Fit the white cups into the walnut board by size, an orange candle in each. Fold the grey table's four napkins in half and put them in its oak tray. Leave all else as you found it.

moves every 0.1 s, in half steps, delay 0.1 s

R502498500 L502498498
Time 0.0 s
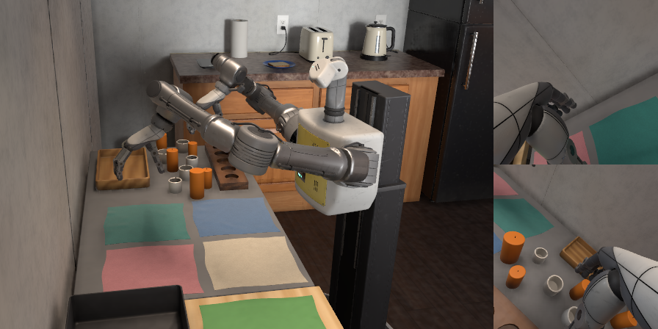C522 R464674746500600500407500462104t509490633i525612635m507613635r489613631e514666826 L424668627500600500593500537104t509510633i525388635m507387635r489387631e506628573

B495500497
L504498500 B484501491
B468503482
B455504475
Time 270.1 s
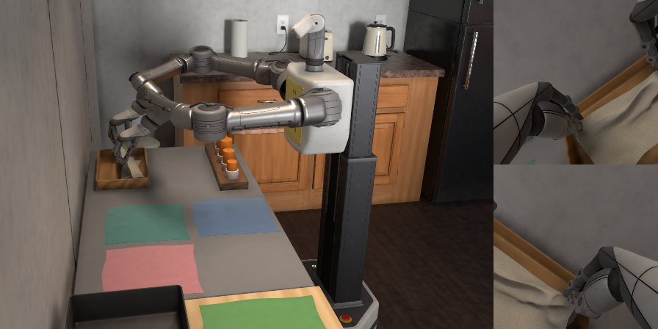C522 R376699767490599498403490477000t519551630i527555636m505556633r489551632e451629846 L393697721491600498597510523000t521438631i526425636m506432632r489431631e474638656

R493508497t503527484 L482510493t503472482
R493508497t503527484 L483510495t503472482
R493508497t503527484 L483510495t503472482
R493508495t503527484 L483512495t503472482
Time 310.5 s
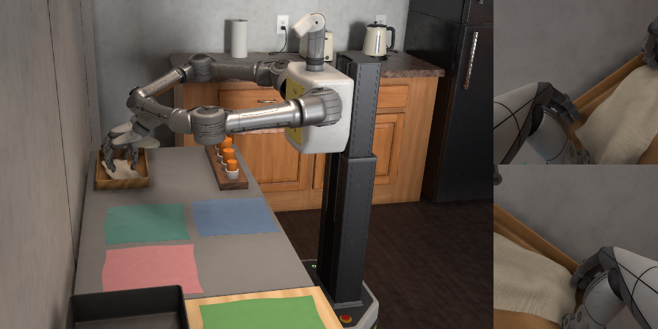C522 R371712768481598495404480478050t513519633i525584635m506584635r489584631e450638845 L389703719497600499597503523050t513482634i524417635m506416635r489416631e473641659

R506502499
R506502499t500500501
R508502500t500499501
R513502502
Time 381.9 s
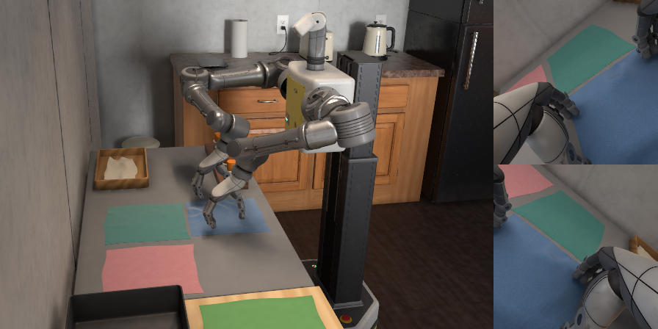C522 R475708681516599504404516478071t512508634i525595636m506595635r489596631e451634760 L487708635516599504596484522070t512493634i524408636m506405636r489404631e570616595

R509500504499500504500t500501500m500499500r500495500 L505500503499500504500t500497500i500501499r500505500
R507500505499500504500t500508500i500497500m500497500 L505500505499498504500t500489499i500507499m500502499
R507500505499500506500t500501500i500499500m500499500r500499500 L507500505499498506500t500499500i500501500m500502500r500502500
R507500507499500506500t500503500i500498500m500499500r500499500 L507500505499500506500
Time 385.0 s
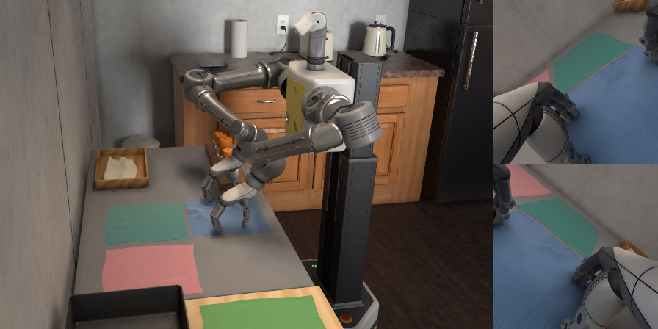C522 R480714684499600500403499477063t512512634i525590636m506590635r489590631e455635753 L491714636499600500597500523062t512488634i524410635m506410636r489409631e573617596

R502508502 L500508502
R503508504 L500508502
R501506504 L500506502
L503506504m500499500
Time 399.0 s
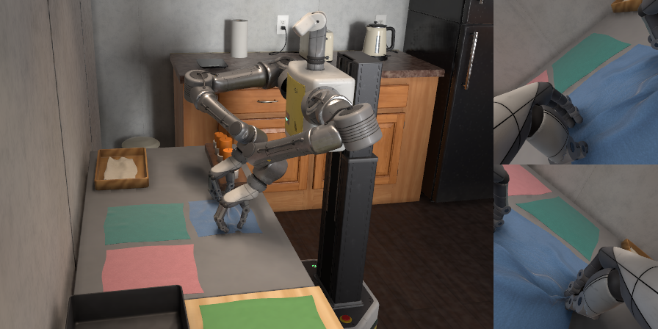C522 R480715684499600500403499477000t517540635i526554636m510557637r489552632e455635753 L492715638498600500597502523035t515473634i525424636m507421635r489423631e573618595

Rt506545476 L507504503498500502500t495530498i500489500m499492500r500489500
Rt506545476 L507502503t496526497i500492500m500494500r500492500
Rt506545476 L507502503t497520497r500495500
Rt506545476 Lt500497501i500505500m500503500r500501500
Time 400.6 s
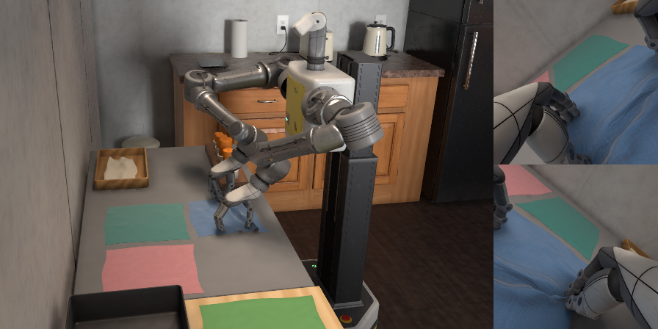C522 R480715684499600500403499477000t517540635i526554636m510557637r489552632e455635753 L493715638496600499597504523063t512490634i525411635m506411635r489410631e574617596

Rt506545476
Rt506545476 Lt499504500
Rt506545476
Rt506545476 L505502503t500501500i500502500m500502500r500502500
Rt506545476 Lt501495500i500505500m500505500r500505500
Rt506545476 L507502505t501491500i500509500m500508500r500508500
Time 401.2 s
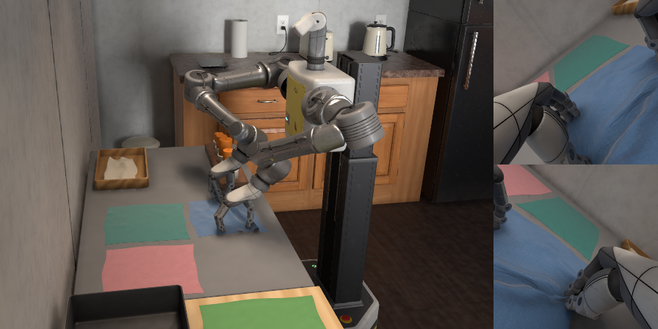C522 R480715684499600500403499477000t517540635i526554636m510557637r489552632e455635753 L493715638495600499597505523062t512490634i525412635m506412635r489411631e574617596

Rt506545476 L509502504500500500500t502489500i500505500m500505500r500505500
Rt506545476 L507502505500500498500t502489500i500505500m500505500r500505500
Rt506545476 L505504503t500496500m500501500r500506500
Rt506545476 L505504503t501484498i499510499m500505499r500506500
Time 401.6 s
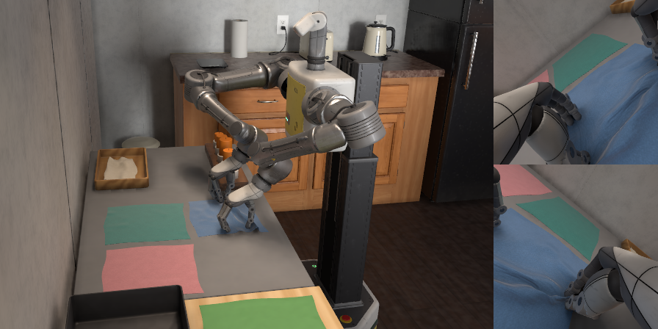C522 R480715684499600500403499477000t517540635i526554636m510557637r489552632e455635753 L495715638497600499597503523048t513484634i525419635m506419635r489419631e575617596

Rt506545476 L507504505t503469493i498517496m500509498r500505500
Rt506545476 L505504505500500500500t504462489i498520494m500512497r500504500
Rt506545476 L505502503t502474492i499514496m500511498r500506500
Rt506545476 L507498503t496520506i502486504m500494502r500496500
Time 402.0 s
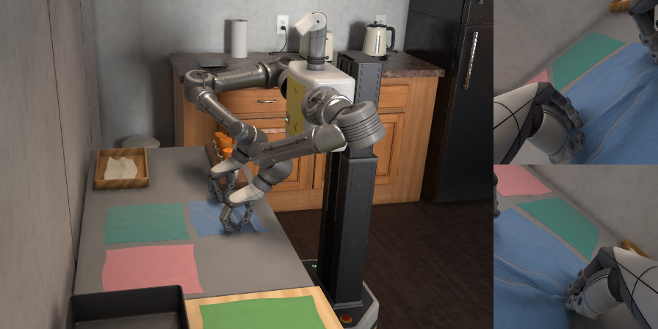C522 R480715684499600500403499477000t517540635i526554636m510557637r489552632e455635753 L496716639497600499597503523004t519453627i523438631m506429633r489425631e575617596

Rt506545476 Lt495529508i502481505
Rt506545476 Lt495528506
Rt506545476 Li501490501
Rt506545476 Lt498514501i500499500
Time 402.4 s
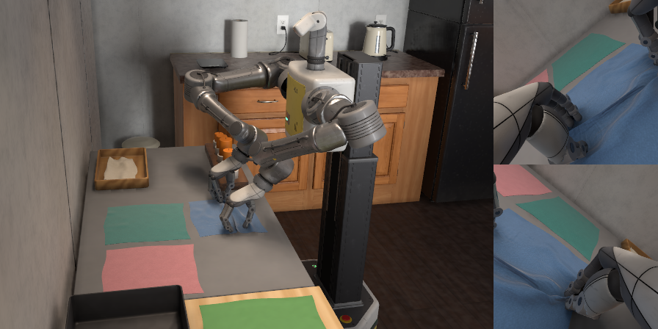C522 R480715684499600500403499477000t517540635i526554636m510557637r489552632e455635753 L496715639497600499597503523035t515472634i525419636m506421635r489421631e575616596

Rt506545476 Lt498514501i500502499
Rt506545476 Lt499505501i500504499m500502500r500502500
Rt506545476 Lt500497501i500506500m500505500r500505500
Rt506545476 L500504502t501492501i500508500m500509500r500509500
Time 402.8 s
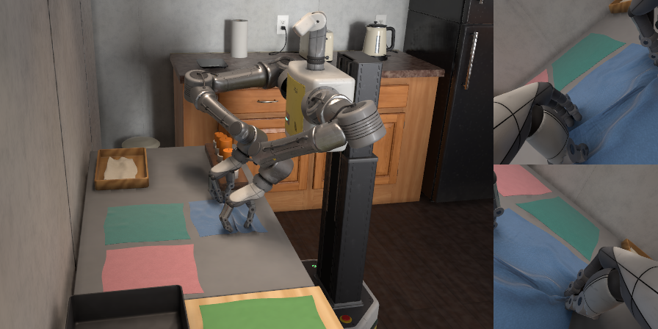C522 R480715684499600500403499477000t517540635i526554636m510557637r489552632e455635753 L496715639497600499597503523036t515474633i525421635m506422635r489422631e575616596

Rt506545476 L498504500500500500500t501496501i500510500m500505500r500505500
Rt506545476 L496504501t501496500i500505500m500505500r500505500
Rt506545476 L496506499m500501500r500504500
Rt506545476 L496506499t502483495i499506498m500505498r500506500
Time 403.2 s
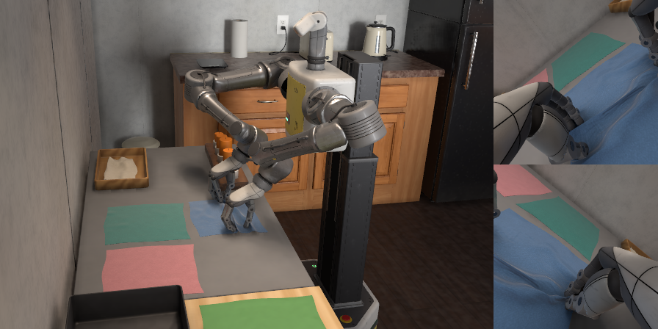C522 R480715684499600500403499477000t517540635i526554636m510557637r489552632e455635753 L496715639498600499597502523027t515473635i525430635m506429635r489429631e575616596

Rt506545476 L496506499t503469490i498514495m500508497
Rt506545476 L494506499t504463486i498516494m500509497
Rt506545476 L496500503500500500500t501480492i499510496r500502500
Rt506545476 L498498502t500489496i499507498r500502500
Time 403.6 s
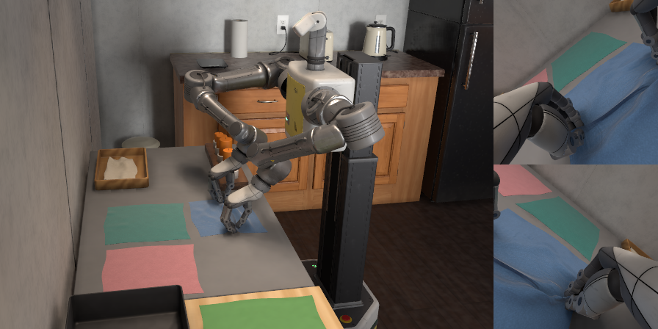C522 R480715684499600500403499477000t517540635i526554636m510557637r489552632e455635753 L495716638498600499597502523000t518453629i524439632m506437633r489435631e574617596

Rt506545476 Lt499493498i499505499m500501500r500502500
Rt506545476 L498498500t499498500i499503500m500500501r500502500
Rt506545476 Lt499501501i500502500r500503500
Rt506545476 Lt498503502i500501501m500500501
Rt506545476 L500500502t498504502i500499501r500502500
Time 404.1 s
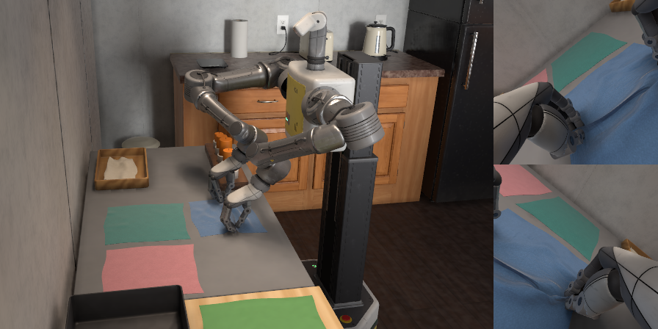C522 R480715684499600500403499477000t517540635i526554636m510557637r489552632e455635753 L494716638498600500597502523000t518454631i524439633m507437634r489438631e574617596

Rt506545476 L500500502t499504502r500502500
Rt506545476 Lt499504501
Rt506545476 Lt499501501i500499501m500500501
Rt506545476 L500500502t500489496i500506498m500504499r500501500
Rt506545476 L500498502t502476489i499513495m500507497
Rt506545476 L500496502t504468483i498518492m499510496r500502500
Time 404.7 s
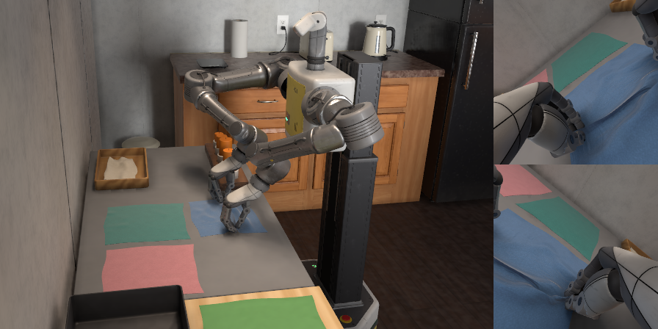C522 R480715684499600500403499477000t517540635i526554636m510557637r489552632e455635753 L494716638498600499597502523000t518455632i524440634m507439634r489441631e574617596

Rt506545476 Lt504469483i497518492m499509496
Rt506545476 Lt503470484m499509497
Rt506545476 Lt503471484i494519492m500510496r500502500
Rt506545476 Lt503471484i495520491
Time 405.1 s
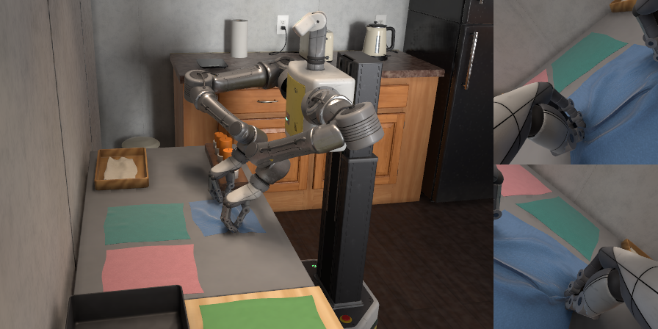C522 R480715684499600500403499477000t517540635i526554636m510557637r489552632e455635753 L494715638498600500597502523000t518451631i526440634m506441634r489443631e574617596

Rt506545476 Lt503470483i495521490m500510495r500502500
Rt506545476 Lt503470483
Rt506545476 Lt503470483i496522490
Rt506545476 Lt503470483
Rt506545476 Lt503470483
Rt506545476 Lt504470483
Rt506545476 L500498502t504470483m499510496
Rt506545476 Lt504470483
Rt506545476 Lt504470483r500501500
Rt506545476 Lt504469483
Rt506545476 Lt504469483
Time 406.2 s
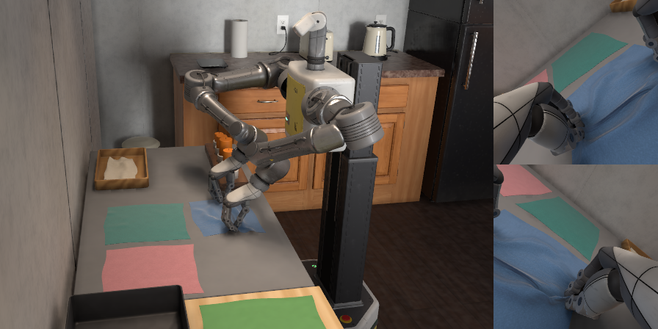C522 R480715684499600500403499477000t517540635i526554636m510557637r489552632e455635753 L494715638498600500597502523000t518451632i524439635m505443634r489446631e574617596

Rt506545476 L500496502t504469482i497523489
R502496502t506545476 L500494502t504469482i497524489m500510495
R502492502t506545476 L500490502t504469482
R500488502t506545476 L500486502t504469482
R500484502t506545476 L498484502t504469482r500501500
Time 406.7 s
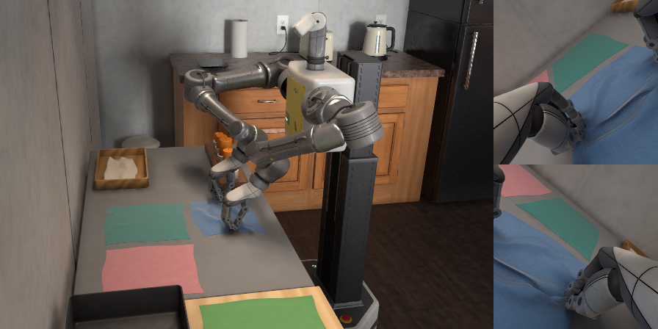C522 R480714684499600500403499477000t517540635i526554636m510557637r489552632e455635753 L494714638498600500597502523000t519451632i526439635m505443634r489446631e574617596

R500482502t506545476 L498482502t504469482
R502480502t506545476 L498480500t504469482
R503480504t506545476 L498480500t504469482
R501482504t506545476 L498480500t504469482
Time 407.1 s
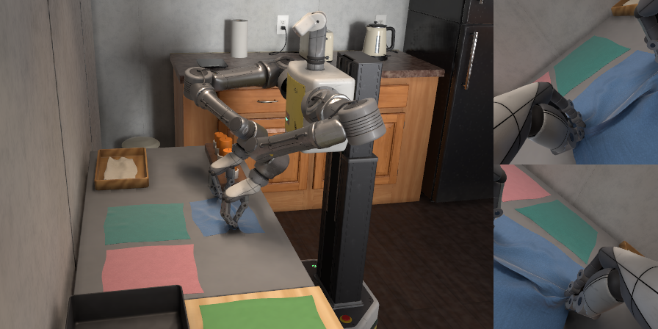C522 R480710684499600500403499477000t517540635i526553636m510557637r489552632e455633753 L493711638498600499597502523000t519451632i526439635m505443634r489447631e575615596

R500482502t506545476 L498480502t504469482
R500480502t506545476 L498480502t504469482
R502480502t506545476 L498480502t504469482
R502484502t506545476 L498482500t504469482
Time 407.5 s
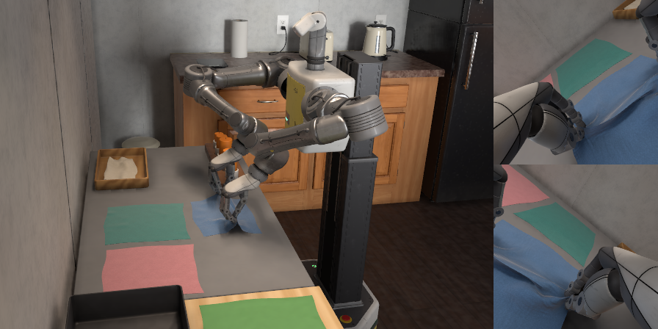C522 R480707684499600500403499477000t517540635i526553636m510557637r489552632e454630754 L492707638498600499597502523000t519451632i526439635m505443634r489447631e577612597

R503486504t506545476 L498484500t504469482
R501490504t506545476 L500490502t504469482
R500494502t506545476 L501492504t504469482
Rt506545476 Lt504469482
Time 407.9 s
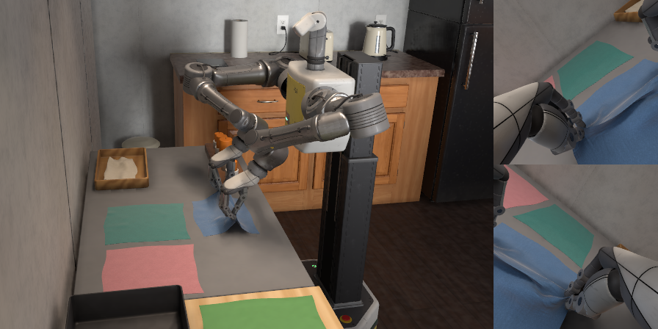C522 R480704684499600500403499477000t517540635i526553636m510557637r489552632e454629754 L492704638498600500597502523000t519451632i526439635m505443634r489447631e578611597

R502496502t506545476 Lt504469482
Rt506545476 Lt504469482
Rt506545476 Lt504469482
Rt506545476 Lt504469482
Rt506545476 Lt504469482
Rt506545476 Lt504469482
R500496502t506545476 L500496502t504469482
R500492502t506545476 L500490502t504469482
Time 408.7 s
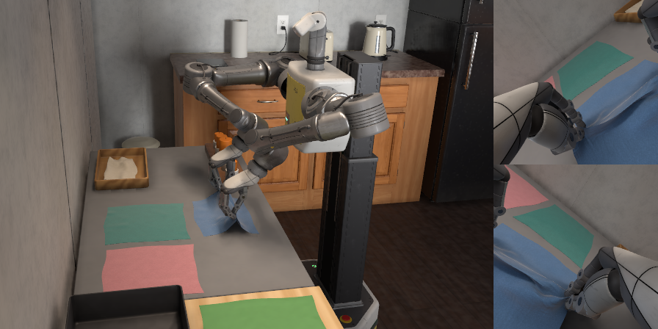C522 R480704684499600500403499477000t517540635i526553636m510557637r489552632e454628754 L492704638498600500597502523000t519451632i526439635m505443634r489447631e578611598

R498486502t506545476 L500484500t504469482
R498482502t506545476 L500482502t504469482
R498476502t506545476 L498478502t504469482
R498472502498500500500t506545476e497490507 L498472500t504469482
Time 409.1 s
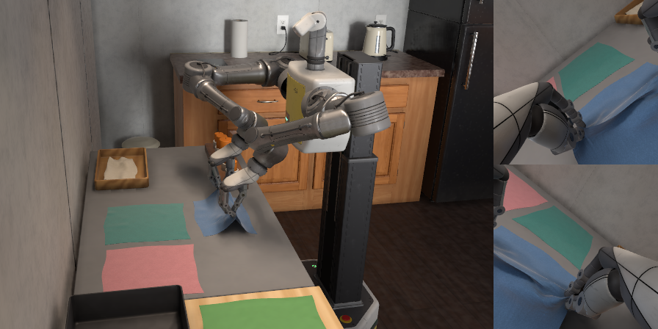C522 R480702684499600500403499477000t517540635i526553636m510557637r489552632e454627755 L492702638498600500597502523000t519451632i526439635m505443634r489447631e579609598

R498468500t506545476e497490507 L496466499t504469482
R496464501t506545476 L496464501500500502500t504469482
R494458501500500502500t506545476 L494458501t504469482
R494456503t506545476 L494454501t504469482
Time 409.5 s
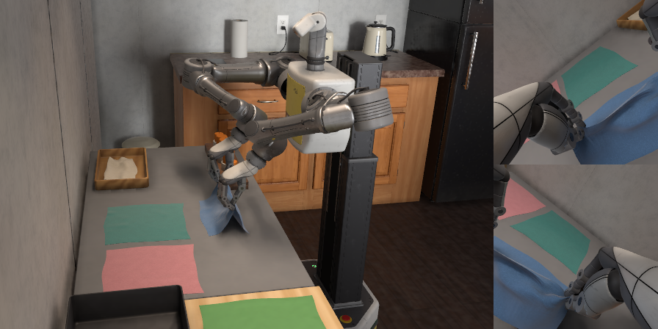C522 R479696684499600499403499477000t517540635i526553636m510557637r489552632e454624756 L490695637498600500597502523000t519451632i526439635m505443634r489447631e581607599

R489452504t506545476 L489452504t504469482
R481450506498500502500t506545476e499452516 L481450506t504469482
R470452512t506545476e499440525 L468452512498500502500t504469482
R460454516t506545476 L458456516t504469482
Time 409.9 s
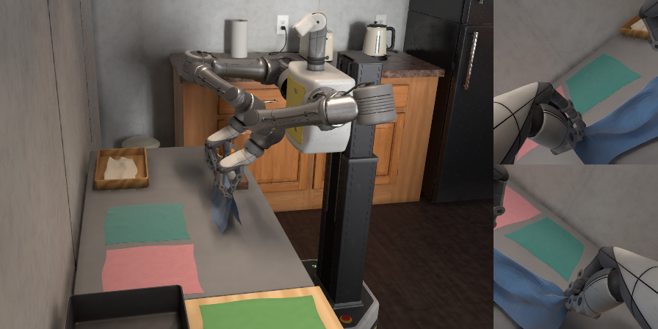C522 R476686684497600499403497477000t517540635i526553636m510557637r489552632e453616759 L488686638497600500597503523000t519451632i526439635m505443634r489447631e583604600

R449464522500500502500t506545476 L447466522t504469482
R440472526t506545476 L440474526500500502500t504469482e430530483
R436478528498500502500t506545476 L436480528t504469482
R437482530t506545476 L434480529499500504500t504469482
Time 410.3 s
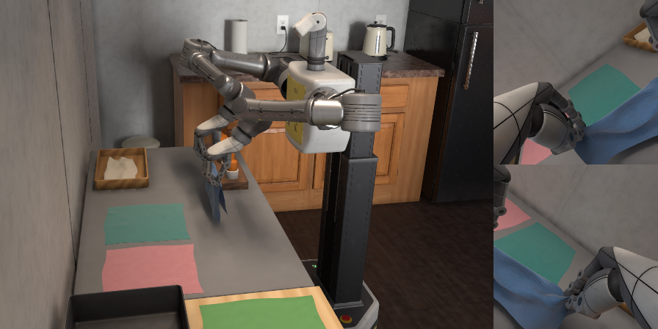C522 R466678688496600499403496477000t517540635i526553636m510557637r489552632e451608767 L477679641496600499597504523000t519451632i526439635m505443634r489447631e572609597

R437484534498500502500t506545476 L437482532t504469482
R440484536t506545476 L440484536t504469482
R441486542t506545476 L440486540498500502500t504469482
R443490545500500502500t506545476 L443488545t504469482
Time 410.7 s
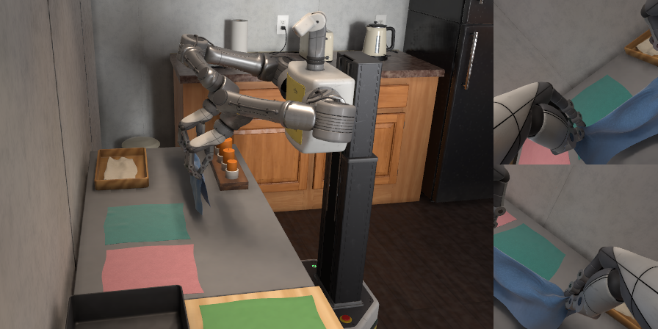C522 R454676693495600498403495477000t517540635i526553636m510557637r489552632e447607779 L465676647495600499597505523000t519451632i526439635m505443634r489447631e555616596

R449492550t506545476 L449492550498500502500t504469482
R452494556498500502500t506545476 L452496556t504469482
R454496558498502502500t506545476e488516567 L454498558t504469482
R456498559t506545476e490522567 L456498559498500502500t504469482
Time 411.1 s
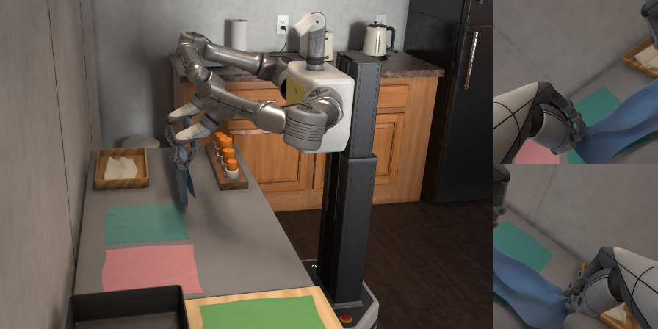C522 R441674704494600498403494477000t517540635i526553636m510557637r489552632e445606793 L452674657494600499597506523000t519451632i526439635m505443634r489447631e537621598

R456500559500500502500t506545476e494518566 L456496559t504469482e418512532
R456498559t506545476 L456498559t504469482e421510535
R456498559t506545476 L456498559500500502500t504469482
R456498559t506545476 L457498561501500504500t504469482
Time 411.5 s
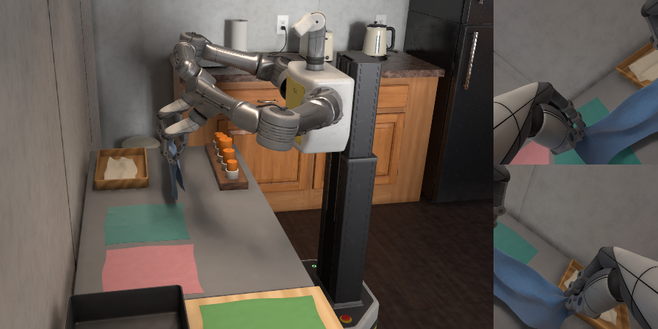C522 R431674716493600498403493477000t517540635i526553636m510557637r489552632e444609807 L442674669494600498597507523000t519451632i526439635m505443634r489447631e521623605

R456498559500500502500t506545476 L456498559t504469482
R456498559t506545476 L456498559t504469482
R454498560t506545476 L456498559498500502500t504469482
R456498559t506545476 L456496559t504469482
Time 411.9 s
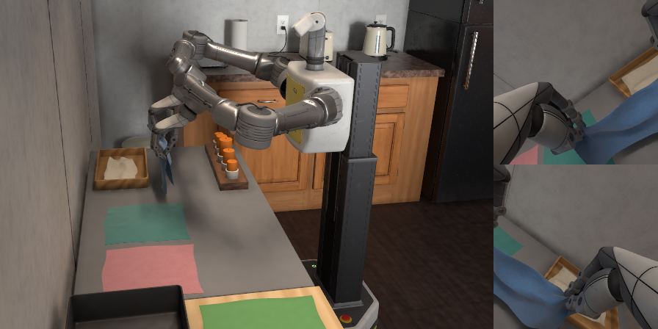C522 R422674726492600498403492477000t517540635i526553636m510557637r489552632e445609821 L433674680493600498597508523000t519451632i526439635m505443634r489447631e506626613

R456498559498500502500t506545476 L456498559t504469482
R456498559t506545476 L456498557t504469482
R456498559t506545476 L458498557t504469482
R458498557t506545476 L458498557501500504500t504469482
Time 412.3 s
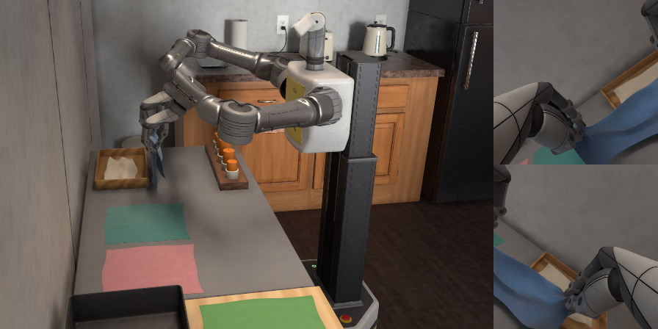C522 R412674739491600498403491477000t517540635i526553636m510557637r489552632e448611834 L423674692492600498597508523000t519451632i526439635m505443634r489447631e494627624

R459498553t506545476 L459498555t504469482
R461498550500502502500t506545476 L461498552t504469482
R464498548t506545476 L466498547t504469482
R468500545498500502500t506545476 L470500544t504469482
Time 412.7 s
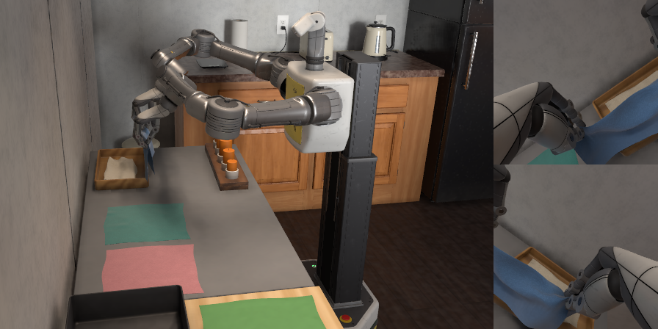C522 R402674752491600498403491477000t517540635i526553636m510557637r489552632e452612843 L413674705491600498597509523000t519451632i526439635m505443634r489447631e485627635

R473502542t506545476 L473502542t504469482
R477504539t506545476 L477502539498500502500t504469482
R480504534t506545476 L480502534t504469482
R484504532t506545476 L483504530t504469482
